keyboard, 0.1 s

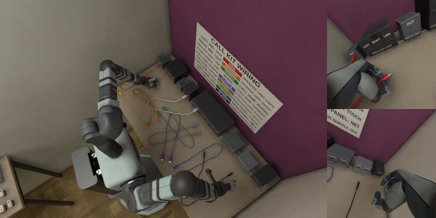R 217 1204 123, -1 98 22, 100 -1 7, 11, tips 14 23 90, 15 56 91, 6 37 62, -8 34 55. L -184 1405 840, 25 95 -17, -56 -1 -83, 1, tips 15 -28 89, 16 -47 91, 6 -38 52, -9 -36 47. Base. Camera 1411, -8 91 42, 100 9 0

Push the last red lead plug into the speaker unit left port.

R> a1 s1 x1 L> d5 r14 w5 q4 x1 thumb 0 5 2 index -1 -4 2
